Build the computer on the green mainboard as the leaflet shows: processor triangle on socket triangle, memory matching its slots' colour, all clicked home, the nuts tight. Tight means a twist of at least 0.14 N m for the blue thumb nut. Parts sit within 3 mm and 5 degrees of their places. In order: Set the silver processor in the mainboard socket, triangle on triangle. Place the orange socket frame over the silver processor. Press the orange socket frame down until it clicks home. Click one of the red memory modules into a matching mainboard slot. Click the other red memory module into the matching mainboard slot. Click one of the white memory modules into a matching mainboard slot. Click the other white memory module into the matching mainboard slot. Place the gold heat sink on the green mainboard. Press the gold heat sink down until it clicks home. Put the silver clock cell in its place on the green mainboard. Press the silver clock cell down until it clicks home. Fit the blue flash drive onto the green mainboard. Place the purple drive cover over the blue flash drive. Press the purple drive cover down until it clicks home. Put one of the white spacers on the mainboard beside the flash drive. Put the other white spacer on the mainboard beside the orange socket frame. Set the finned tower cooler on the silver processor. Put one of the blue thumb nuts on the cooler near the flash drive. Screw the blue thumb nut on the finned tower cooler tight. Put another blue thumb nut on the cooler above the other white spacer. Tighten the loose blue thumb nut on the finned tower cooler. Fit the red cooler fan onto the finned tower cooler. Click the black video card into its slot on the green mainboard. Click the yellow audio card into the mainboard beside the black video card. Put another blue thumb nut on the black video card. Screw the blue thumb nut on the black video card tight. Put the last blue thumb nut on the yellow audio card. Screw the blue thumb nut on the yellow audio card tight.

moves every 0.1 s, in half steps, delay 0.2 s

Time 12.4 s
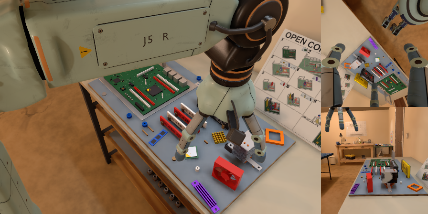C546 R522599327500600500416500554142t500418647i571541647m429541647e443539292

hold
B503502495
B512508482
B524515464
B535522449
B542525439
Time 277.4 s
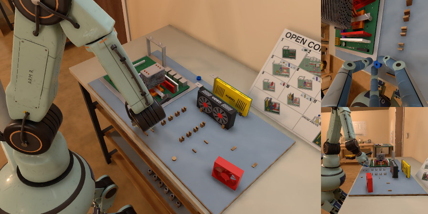C546 R481666410484576563518565426017t500486647i516508649m484509650e443546377

R548482577501464502500
R546490577501464502500
R540498569503468501500
R534502559505472502500
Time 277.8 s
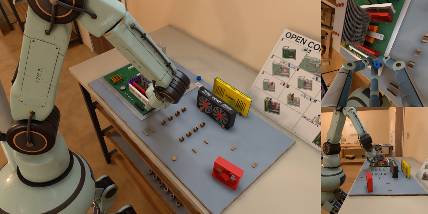C546 R490662426467576556537565433017t500486647i516508649m484509650e452551383

R524504537505482502500
R514506522503490501500
R505504511502496499500
hold
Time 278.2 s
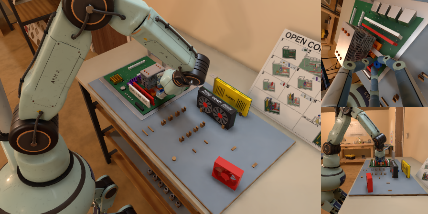C546 R496663436458574551546567441017t500486647i516508649m484509650e460557388

hold
hold
hold
hold
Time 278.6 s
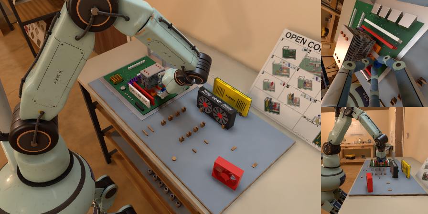C546 R496663436458574552546567442017t500486647i516508649m484509650e460557388

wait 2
R499502503501500502500
R498504505
R496506506501500502500
R496506505
R496504505501500502500
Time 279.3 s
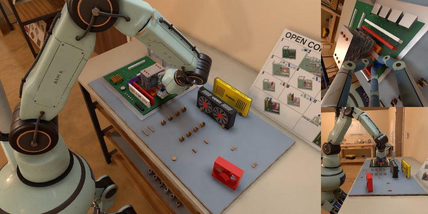C546 R496663437457574552546567442017t500486647i516508649m484509650e461558389

R497504504
R499506503
R500506500
R500506500
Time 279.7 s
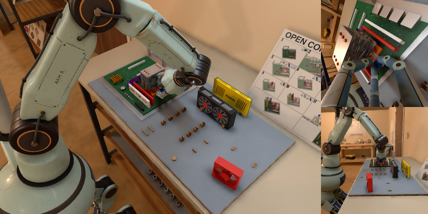C546 R495665438456573553545568442017t500486647i516508649m484509650e461559389

R500506500
R500506500
R500506500
R500508500
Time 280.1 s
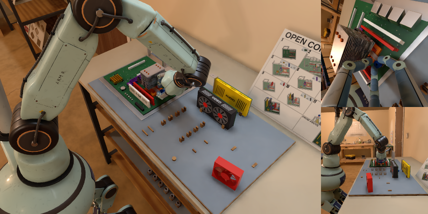C546 R495666438456573553545568442017t500486647i516508649m484509650e462559389

R500508500
R500506500
R500506500
hold
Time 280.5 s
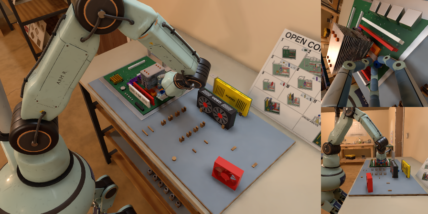C546 R495667438456573553545568442016t500486647i516508649m485508650e463560390

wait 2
Ri498500500m502500500
R499500498i499500500m500499500
R502494495t500498500i502501500m498501500
R507488492t500495500i504503499m496503499
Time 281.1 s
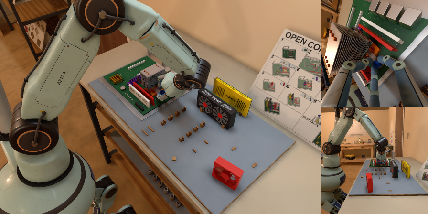C546 R495668438457573553545568442017t500486647i517507650m484508650e463560390

R512482487t500490500i507506498m491506498
R511480486i506505498m493505498
R507486492i503503499m497503498
R504496498i499501499
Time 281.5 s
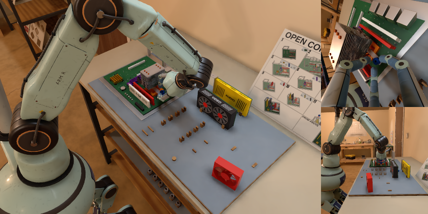C546 R497664435457573553545568442032t500478647i522512648m478512648e462559388

Ri498500499m501500499
Rm501499499
Rt500494500i504502500m496502500
R501498497499500498500t500483500i515508500m486508500
R504496494495500496500t500472500i524514500m476514500
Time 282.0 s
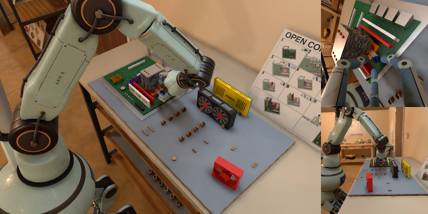C546 R497664435457573553545568442033t500476647i521513647m479512647e462559388

R506492490491500491500t500465500i531518500m469518500
R510492488485500488500t500472499i525515499m474515499
R510490488485500488500i516509499
R510490488484500486500t500488499m493504499
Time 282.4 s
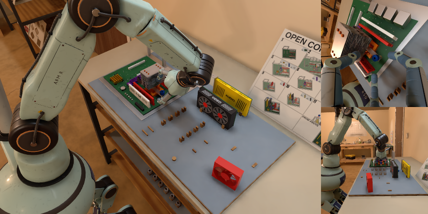C546 R499663433460578549548563439095t500445648i548528648m452528648e459556387

R510490488484500486500t500490499
R512490487482500487500t500493499
R512490487482500487500
R511490486484500486500t500501500
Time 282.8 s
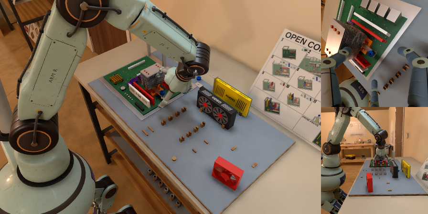C546 R502661429469588537554548431121t500429646i559534647m441534647e454553387

R511490486484500486500t500503500
R512492487484500486500
R510496488485500488500t500502500
R508498489486500489500
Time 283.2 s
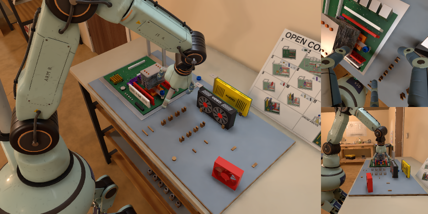C546 R504659426478593528558536427121t500430646i559534647m441534647e449551387

R505498493492500493500
R504498495495500496500
hold
hold
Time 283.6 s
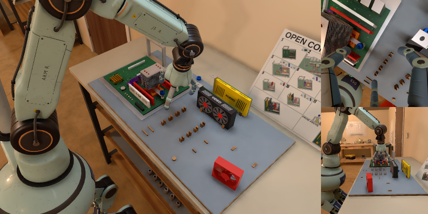C546 R506659424484597520560525424120t500432646i559534647m441534647e447550387

hold
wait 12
Ri484491501m516491501
Ri479488501m521488501
Ri484491503m516491503
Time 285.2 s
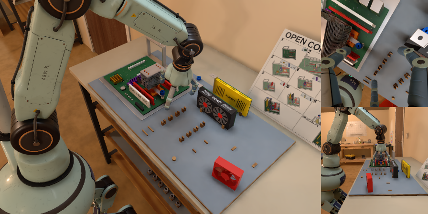C546 R506659424485597519560525424109t500432646i551530647m448530647e447550387

Ri487493502m513493502
Ri488493502m512493502
Ri486492500m514492500
Ri486492499m514492499
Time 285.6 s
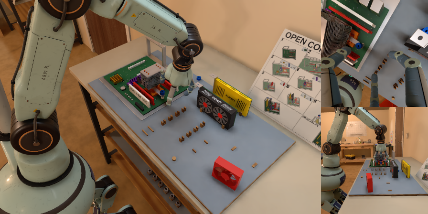C546 R506659424485597519560525424082t500432646i534520650m466520650e447550387

Ri486492498m514492498
Ri486492498m514492498
Ri486492497m514492497
Ri486492496m514492496
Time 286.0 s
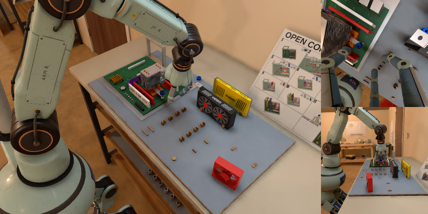C546 R506659424485597519560525424059t500432646i519511648m480511648e447550387

Ri488493496m512493496
R502500499496500497500
R508502489485500488500i496498499
R513504482474500480500m503499499
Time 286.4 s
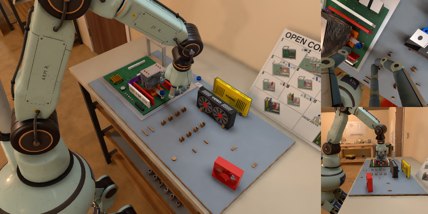C546 R506659423487598517561521423039t500432646i506503645m493503645e447550387

R512518485478500482500
R509532491487500488500
R504534495
R502528499497500499500
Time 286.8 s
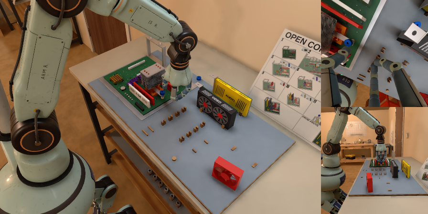C546 R509664420497600503562504422039t500432646i506503645m493503645e446549389

R500516500
hold
hold
hold
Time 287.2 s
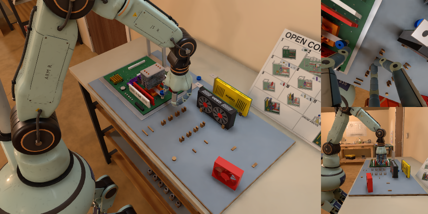C546 R509667420497600503562504422039t500432646i506503645m493503645e448551390

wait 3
R505510513
R509518522501500497500
R502516513
R489508497
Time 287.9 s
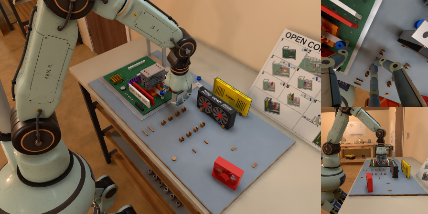C546 R510669423498600503562503422039t500432646i506503645m493503645e450552391

R481502489
R477502489
R473500496t500498500
R471500501
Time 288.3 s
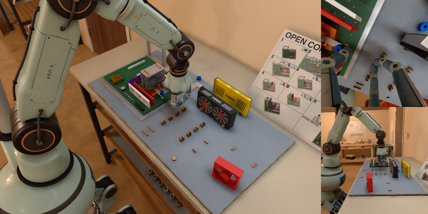C546 R507670421499600503562503421037t500435647i506503645m493503645e448551391

R475500508
R483500515
R493500522
R503500523
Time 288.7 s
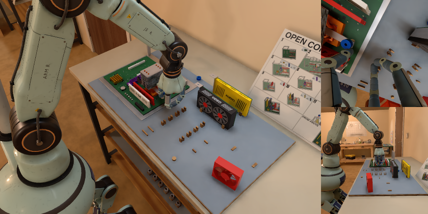C546 R502670422499600503562503422036t500437647i506503645m493503645e445549390

R514500522
R523498520
R528500511
R530500501
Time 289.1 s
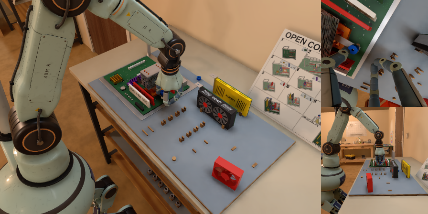C546 R503670426498600503563503422041t500429646i506503645m493503645e447551392

R528500493
R521500485500502500500
R509500478
R497500477
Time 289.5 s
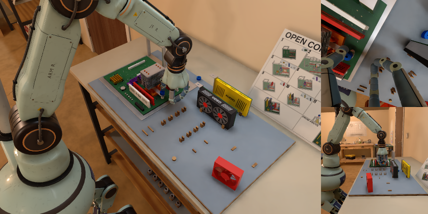C546 R509670426498600503562503421042t500428646i506503645m493503645e450552393

R488500477
R477500476
R467502483
R471500497
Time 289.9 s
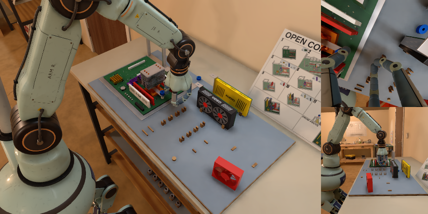C546 R508670422498600503560504420037t500435647i506503645m493503645e448551391

R475502508
R480502514
R490500521
R500498522
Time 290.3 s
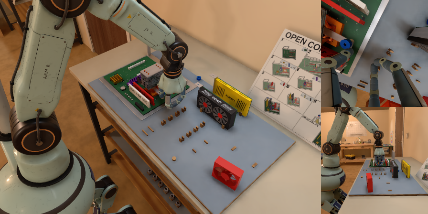C546 R503670422498600503562503421035t500437647i506503645m493503645e445549390

R512498523
R523500522
R529500512
R530500502
